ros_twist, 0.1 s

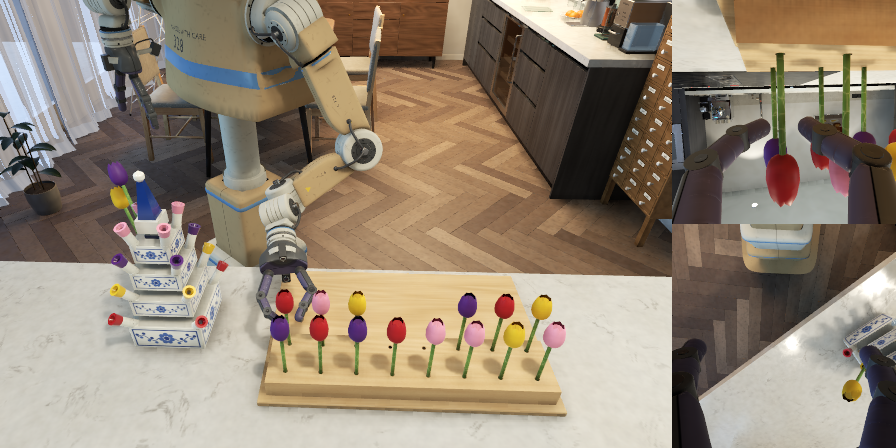R 282 37 340, 0 0 -100, 0 100 0, 126, tips 0 -74 146, 0 74 147. L 322 558 112, 59 74 -32, -78 62 0, 23, tips 0 20 146, 0 -19 147. Base. Camera 678 1019 714, -59 -57 -57, -69 73 0

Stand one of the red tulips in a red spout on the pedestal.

right_twist: {linear: {x: 0.000, y: 0.000, z: 0.000}, angular: {x: 0.00, y: 0.00, z: 0.00}}
right_gripper: {position: 0.126}
right_thumb: {thumb_x: 0.000, thumb_y: 0.000, thumb_z: 0.000}
right_index: {index_x: 0.000, index_y: 0.000, index_z: 0.000}
left_twist: {linear: {x: 0.005, y: 0.008, z: -0.003}, angular: {x: 0.00, y: 0.00, z: 0.00}}
left_gripper: {position: 0.023}
left_thumb: {thumb_x: 0.000, thumb_y: 0.000, thumb_z: 0.000}
left_index: {index_x: 0.000, index_y: 0.000, index_z: 0.000}
cmd_vel: {linear: {x: 0.000, y: 0.000}, angular: {z: 0.00}}
